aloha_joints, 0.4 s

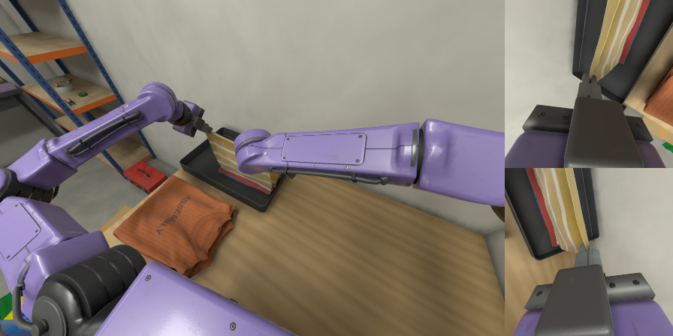R joints 134 -5 67 96 -79 -71 39, 503 145 1082, 73 15 -67, 68 -10 72, 5. L joints 136 86 60 116 -74 -77 -46, 539 375 1086, 64 -10 -76, -76 12 -64, 2. Torso joints 731. Base. Head 22 48. Camera 123 30 1446, 62 25 -74, 37 -93 0
[2.368, 1.508, 1.045, 2.027, -1.285, -1.345, -0.799, 0.02, 2.337, -0.086, 1.175, 1.673, -1.377, -1.231, 0.684, 0.06, 0.731, 0.000, 0.000, 0.000, 0.383, 0.835]

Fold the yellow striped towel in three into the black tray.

[2.323, 1.410, 1.014, 1.945, -1.322, -1.239, -0.812, 0.05, 2.284, -0.085, 1.132, 1.616, -1.427, -1.175, 0.636, 0.00, 0.731, 0.000, 0.000, 0.000, 0.382, 0.835]
